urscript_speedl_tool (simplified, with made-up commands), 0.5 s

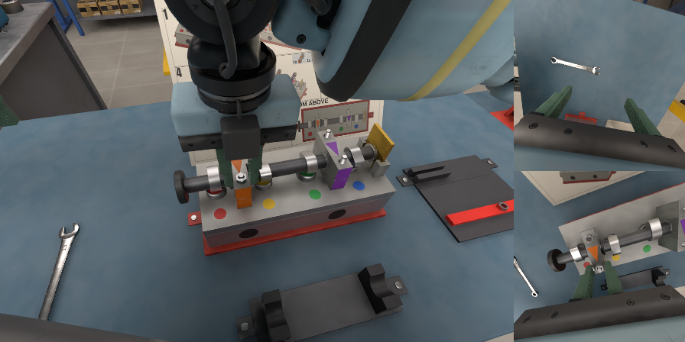R -20 246 193, -1 100 0, 99 1 16, 21. L -303 194 192, -1 100 -1, -22 1 98, 96. Base. Head 8 51. Camera 1232, 0 78 63, 100 0 0

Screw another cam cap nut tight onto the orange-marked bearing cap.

right: speedl(in_tool([0.000, 0.000, 0.000, 0.00, 0.00, -0.01]), a=5)
right: rq_move(255)
left: speedl(in_tool([0.000, 0.000, 0.000, 0.00, 0.00, 0.00]), a=5)
left: rq_move(33)
set_base([0.000, 0.000, 0.000])
set_head([0.00, 0.00])
